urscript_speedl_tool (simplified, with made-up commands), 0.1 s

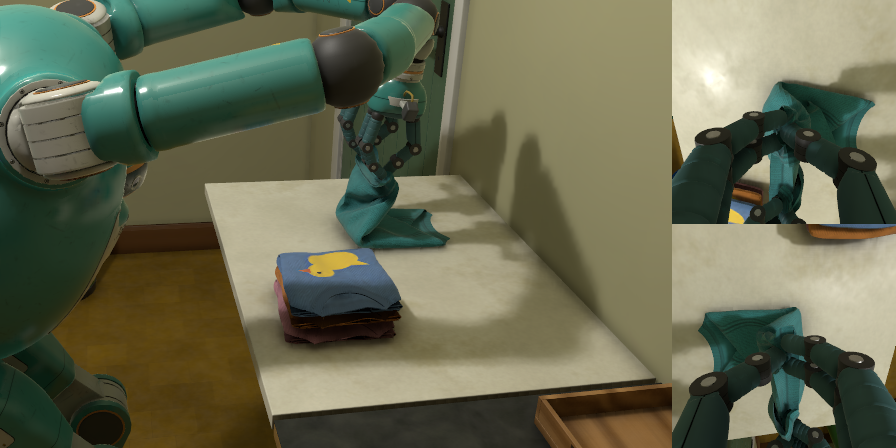R 104 503 1325, -11 99 -2, -97 -11 -24, 0, tips 0 -7 143, 12 6 144, -12 6 144. L 76 503 1429, -11 99 -3, 96 12 25, 0, tips 0 5 142, 12 -5 145, -12 -7 144. Base. Camera 1418, 2 41 91, 100 -6 0

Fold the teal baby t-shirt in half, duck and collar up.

right: speedl(in_tool([0.002, -0.077, 0.023, -0.04, -0.01, 0.00]), a=5)
right: rq_move(255)
right: set_thumb([0.000, 0.000, 0.000])
right: set_index([0.000, 0.000, 0.000])
right: set_middle([0.000, 0.000, 0.000])
left: speedl(in_tool([0.000, 0.082, 0.021, 0.04, 0.01, 0.00]), a=5)
left: rq_move(255)
left: set_thumb([0.000, 0.000, 0.000])
left: set_index([0.000, 0.000, 0.000])
left: set_middle([0.000, 0.000, 0.000])
set_base([0.000, 0.000, 0.00])
